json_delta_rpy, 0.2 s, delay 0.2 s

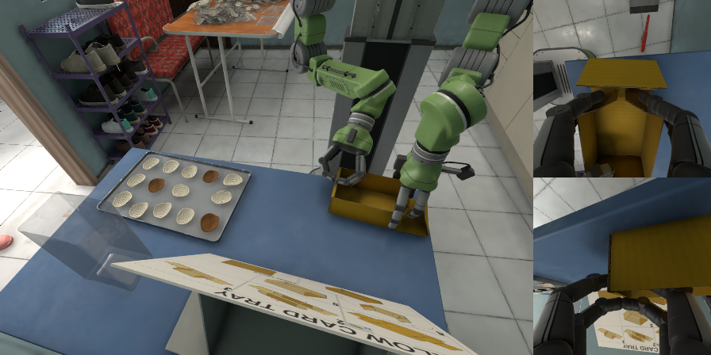R 437 -99 51, 71 -22 -67, 30 95 0, 3, tips 18 -10 130, 18 9 130, -18 6 130, -18 -6 130. L 455 59 45, 0 0 -100, 100 -8 0, 46, tips 20 29 146, 18 -32 147, -18 -71 147, -18 72 146. Base. Camera 901 -126 555, -65 -21 -73, -26 96 -5

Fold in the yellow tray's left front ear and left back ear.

{"right": {"grip": 0.00}, "left": {"position": {"x": -0.5, "y": -4.9, "z": 0.0}, "grip": 0.37}}
